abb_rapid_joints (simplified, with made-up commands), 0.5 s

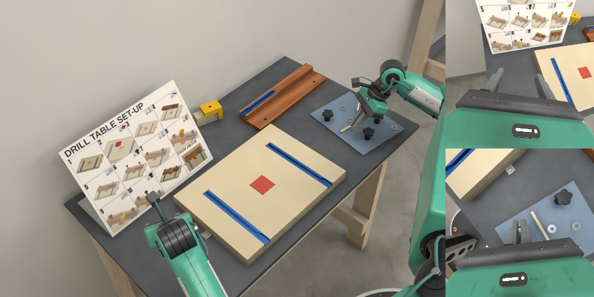R joints -28 38 41 133 -112 95 -29, 350 -454 892, 37 26 -89, 58 -81 0, 6. L joints 49 36 -34 98 -116 71 -9, 718 184 1020, 53 -52 -67, -71 -70 -2, 70. Torso joints 633. Base. Camera 251 758 2013, 31 -62 -72, -93 -37 -7
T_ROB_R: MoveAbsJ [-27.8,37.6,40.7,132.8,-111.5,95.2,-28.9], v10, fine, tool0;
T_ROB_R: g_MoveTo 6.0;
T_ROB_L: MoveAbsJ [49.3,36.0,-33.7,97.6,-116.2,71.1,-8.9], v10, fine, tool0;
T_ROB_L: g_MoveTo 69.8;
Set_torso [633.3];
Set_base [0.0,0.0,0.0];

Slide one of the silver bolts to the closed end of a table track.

T_ROB_R: MoveAbsJ [-26.1,40.4,43.1,133.8,-107.9,98.1,-25.8], v60, fine, tool0;
T_ROB_R: g_MoveTo 0.0;
Set_base [0.0,0.1,0.0];
